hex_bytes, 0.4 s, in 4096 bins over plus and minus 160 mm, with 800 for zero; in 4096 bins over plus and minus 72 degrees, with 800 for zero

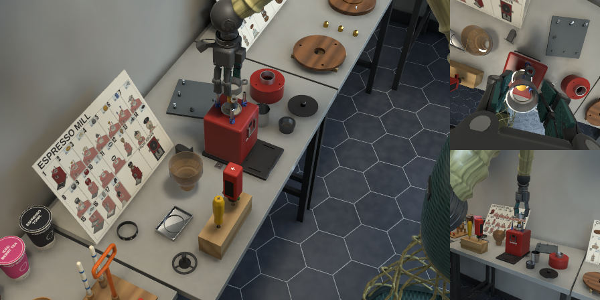R 2 1172 1283, 0 100 1, 39 -1 92, 57. Base. Camera 1452, 0 75 66, 100 0 0

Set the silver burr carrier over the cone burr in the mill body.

7EA7CD8F77FA7FE8528A8800800800
